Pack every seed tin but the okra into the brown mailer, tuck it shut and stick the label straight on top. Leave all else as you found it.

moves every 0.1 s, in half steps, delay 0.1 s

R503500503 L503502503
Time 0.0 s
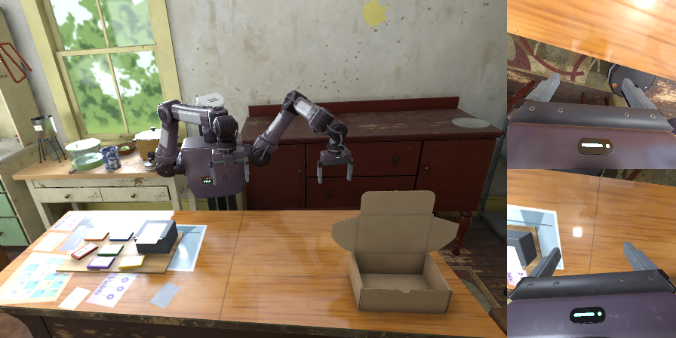C525 R471629506500600500600500510110e413575570 L574648533500600500400500490110e546583602

R501498502 L503498503
R504492502e481486503 L503494503e491486502
R504484502e481476503 L504486502e493476504
R504476502e480466501 L504478502e493468504
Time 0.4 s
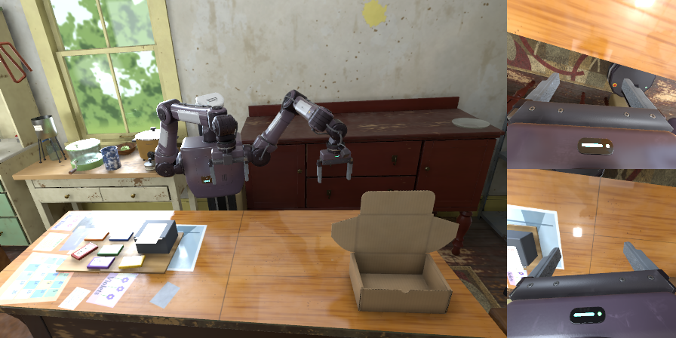C525 R471627507500600500600500510110e412573570 L574646534500600500400501490110e546581603

R503470500e480460501 L501470502e493462504
R501462502e481456503 L501464502e491456502
R501456502e483454504 L501456502e487452500
R504450502e484454506 L503450500e483448499
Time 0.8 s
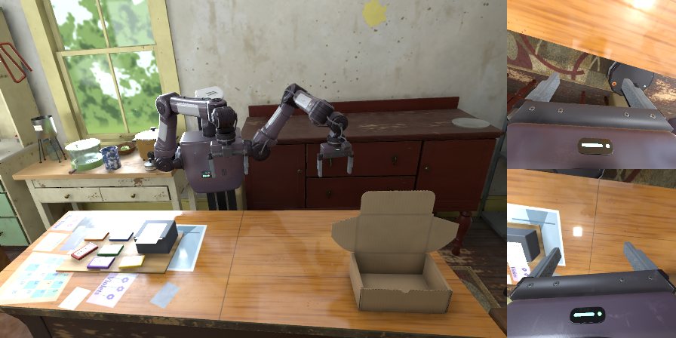C525 R471619507500600500599500510110e413565570 L574638534500600500400501490110e546573602

R503454500e483452504 L503456500e487450500
R503458500e481452503 L504462502e491452502
R503462500e480452504 L503462503e493454504
R504460502e480452504 L503460503e491454505
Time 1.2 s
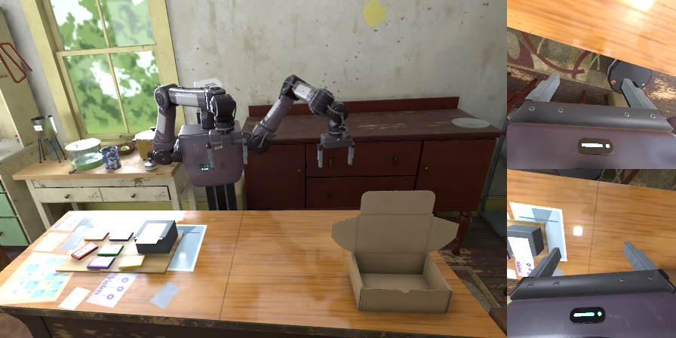C525 R472610507500600500599500510110e413558570 L574629534500600500400500490110e545566602

R503462503e480452504 L501464502e493454504
R503460503e480452504 L503462500e493454504
R503458500e480452504 L504460502e490452503
R503460500e480452504 L504462502e490452503
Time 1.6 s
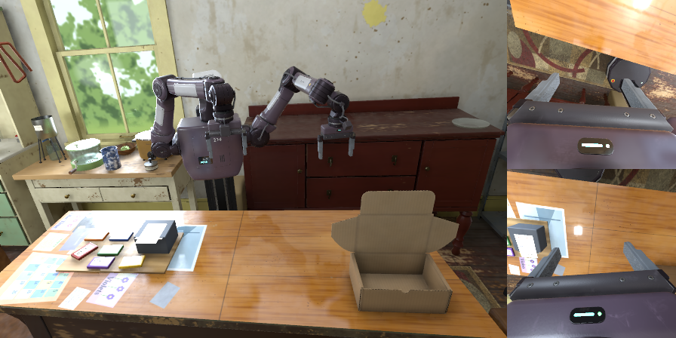C525 R472600507500600500599500510110e413547570 L574619534501600500400501490110e545554602

R503462500e479452502 L501464502e493454504
R504460502e480452504 L503462503e491454505
R503460503e480452504 L504462502e491454505
R503462503e480452504 L504462502e493454504
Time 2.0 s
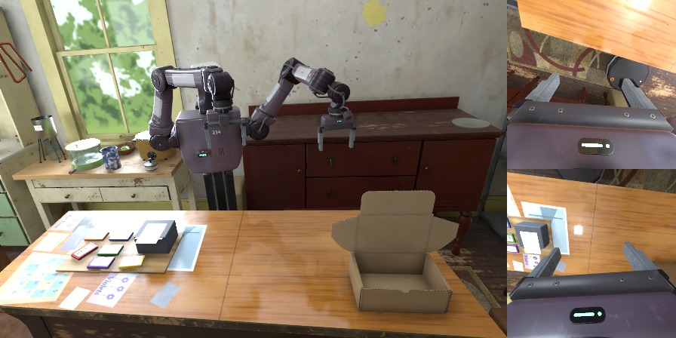C525 R472591507500600500599500510110e413538570 L574610534501600500400501490110e545546602

R503464500e479452502 L501464502e493454504
R503460500e480452504 L501460502e490452503
R503460500e480452504 L504462502e491454505
R504458502e480452504 L504460502e490452503
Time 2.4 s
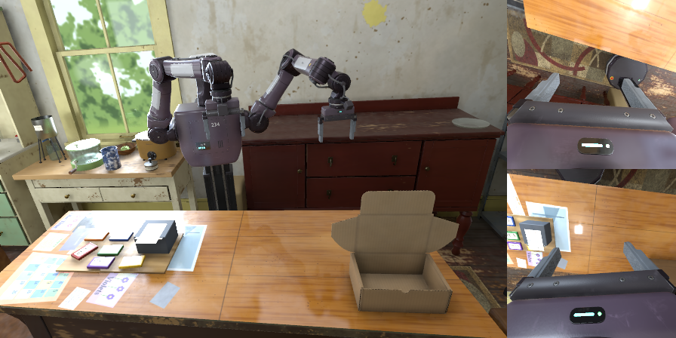C525 R471583506500600500600500510110e413532570 L574602533501600500400501490110e545539602

R504460502e479452502 L503462503e491454505
R504460502e478452505 L503462503e491454505
R503464503e477452504 L504464502e493454504
R501460502e477452504 L503462500e490452503
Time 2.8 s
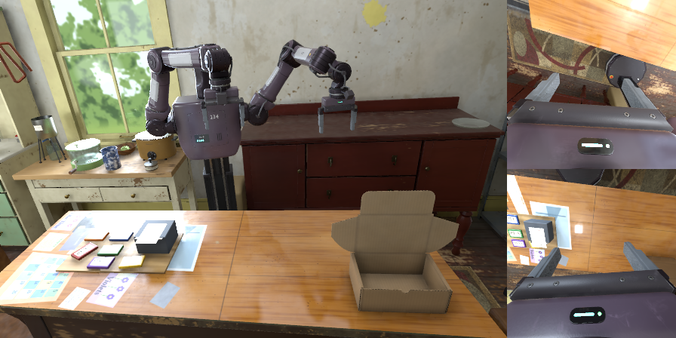C525 R472574507500600500599500510110e413523570 L574594534501600500400501490110e545530602

R503460500e479452502 L503462500e491454505
R504458502e480452504 L503460503e491454505
R504464502e477452504 L503464503e492454506
R504462502e477450504 L504464502e491454505
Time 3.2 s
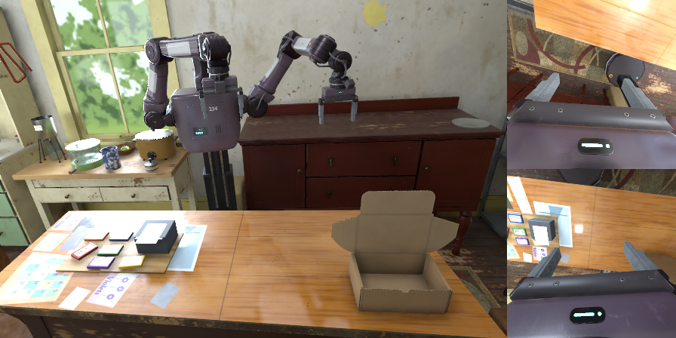C525 R472565507500600500599500510110e413512570 L574584534501600500400501490110e546519602

R504460502e477450504 L504460502e491452505
R504458502e477450504 L504460502e491452505
R501462502e477450504 L503464503e494454505
R501470502e476450502 L503472503e498458507
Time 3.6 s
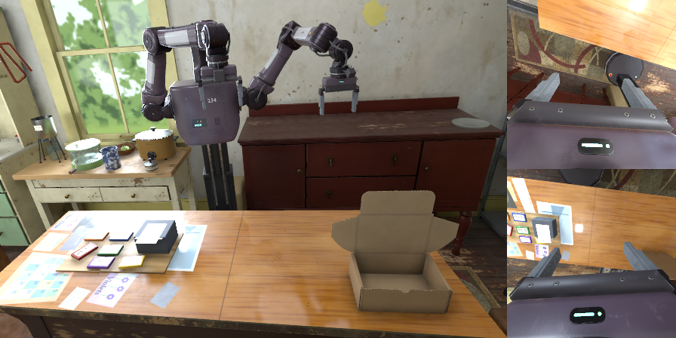C525 R472557507500600500599500510110e413505570 L574576534501600500400501490110e546512602

R504478502e476460502 L503478500e496466508
R506486500e477474504 L503488500e494476505
L504496502
hold
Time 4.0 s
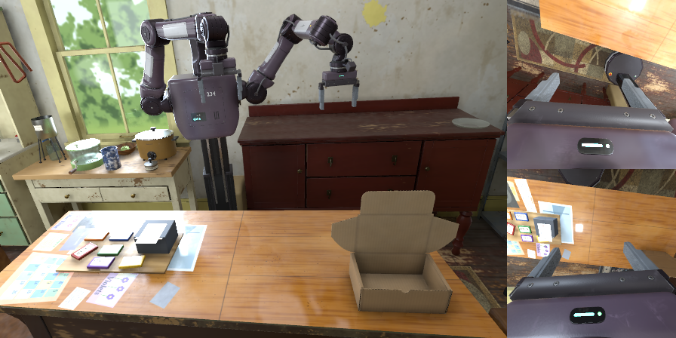C525 R472553506500600500599500510110e413498570 L574572534501600500400501490110e547506602

hold
R503498503
hold
hold
R504500499499502498500
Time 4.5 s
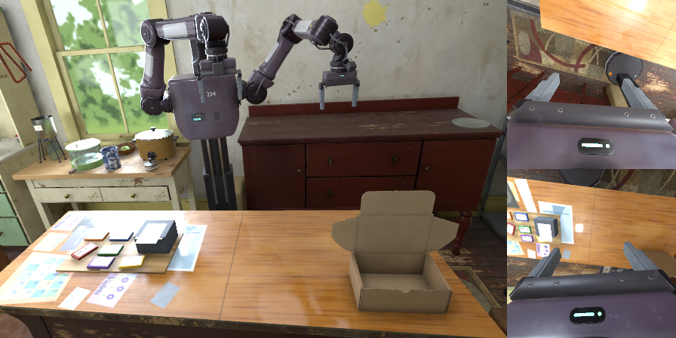C525 R471553507500600500599500510110e413498570 L574572534501600500400501490110e547506602

R507500489499510496500
R508500478501520489500
R509500464501530483500
R506502448502542477500 L501500502
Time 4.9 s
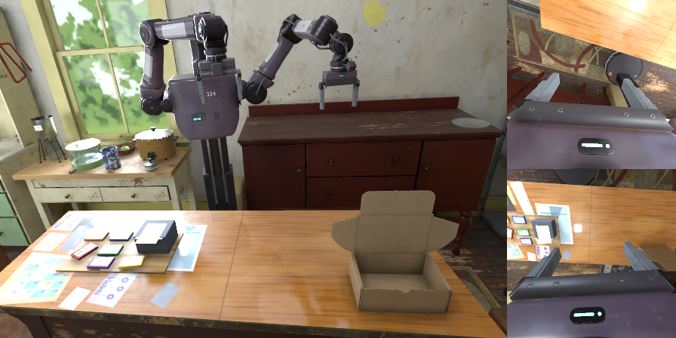C525 R472553504505600500600495502110e411498567 L574572534501600500400501490110e547506602

R501504433504554473500
R494508419507566471500
R480514402513578468500
R463526388519588466500
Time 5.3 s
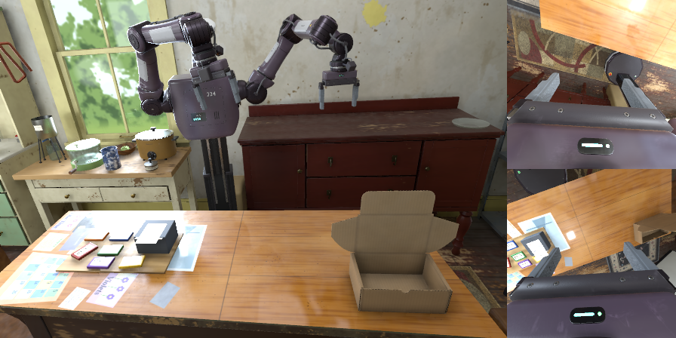C525 R472554490523597498590477463110e404501555 L574572534501600500400501490110e546506602

R441542374523598468500
R418560368530608470500
R390582370535616473500
R363606378539620478500
